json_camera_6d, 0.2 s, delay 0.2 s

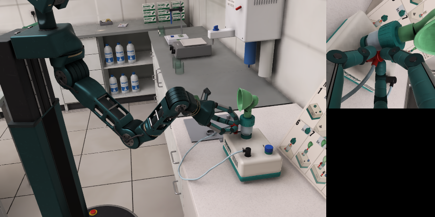R 249 54 1029, 93 35 13, 15 -1 -99, 10, tips 0 -17 151, 7 4 152, -13 8 151. Base. Camera 682, -7 -89 -46
{"arm": {"position": [0.249, 0.054, 1.029], "rotation": [0.349, -0.935, 0.066, 0.149, -0.014, -0.989], "gripper": 0.010, "thumb": [0.000, -0.017, 0.151], "index": [0.007, 0.004, 0.152], "middle": [-0.013, 0.008, 0.151]}, "base": [0.000, 0.000, 0.000]}

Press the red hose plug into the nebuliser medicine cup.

{"arm": {"position": [0.250, 0.062, 1.032], "rotation": [0.358, -0.931, 0.066, 0.152, -0.011, -0.988], "gripper": 0.000, "thumb": [0.001, -0.002, 0.144], "index": [-0.008, -0.005, 0.143], "middle": [0.007, -0.001, 0.139]}, "base": [0.000, 0.000, 0.000]}
